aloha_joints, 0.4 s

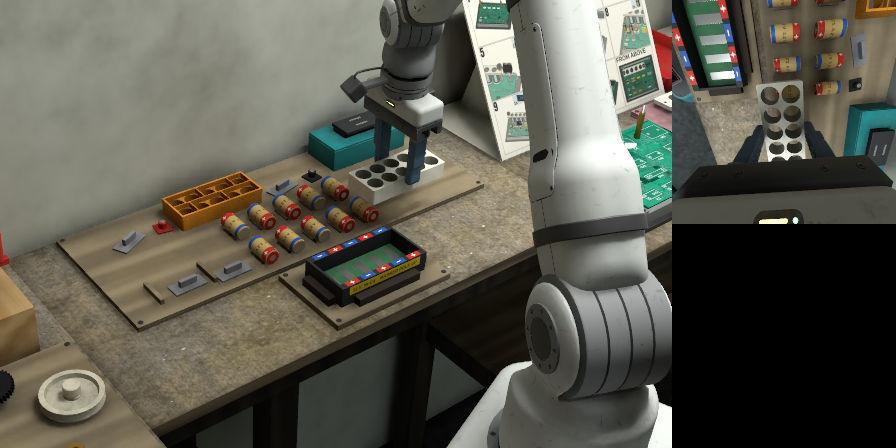R joints 43 34 102 -1 43 -112, 460 -374 79, 2 -3 -100, 94 -35 3, 56. Torso joints 463. Camera -92 792 848, 40 -72 -56, -86 -51 5
[0.750, 0.585, 1.772, -0.009, 0.753, -1.957, 0.51, 0.463]

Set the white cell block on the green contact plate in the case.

[0.619, 0.395, 2.088, -0.018, 0.608, -1.816, 0.41, 0.463]
